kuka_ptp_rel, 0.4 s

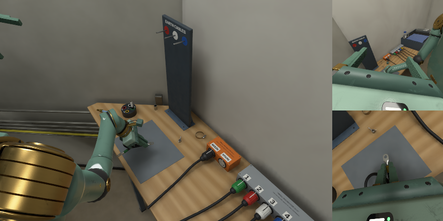R joints 22 -8 -11 67 -4 -102 -64, 483 -229 879, 19 -50 -85, -93 -36 0, 9. L joints 63 50 -39 115 -72 62 -72, 404 82 1405, 5 -98 -19, -93 2 -36, 110. Torso joints 492. Camera -90 -490 1675, 69 18 -70, 20 -98 -6

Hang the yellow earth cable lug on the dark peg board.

R: PTP_REL {A1 1.66, A2 1.50, A3 -3.27, A4 -0.27, A5 -2.96, A6 0.39, A7 -0.88}
R: GRIP(0.4)
